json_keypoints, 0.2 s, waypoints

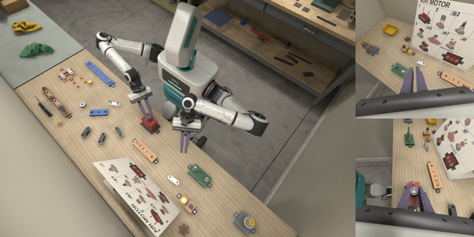R 353 -22 123, 19 57 -80, 95 -30 1, 24. L 410 287 223, 47 33 -82, 57 -82 0, 9. Base. Camera 700 456 1151, -38 -29 -88, -65 76 3
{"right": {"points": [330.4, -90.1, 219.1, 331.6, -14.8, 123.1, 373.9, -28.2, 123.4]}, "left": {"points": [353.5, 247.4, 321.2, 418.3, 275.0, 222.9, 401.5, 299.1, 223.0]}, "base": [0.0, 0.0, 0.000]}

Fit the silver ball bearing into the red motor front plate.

{"right": {"points": [331.0, -89.5, 214.7, 324.5, -12.4, 118.2, 381.1, -30.5, 118.3]}, "left": {"points": [354.2, 247.5, 321.2, 419.0, 274.8, 222.9, 402.1, 299.2, 222.9]}}
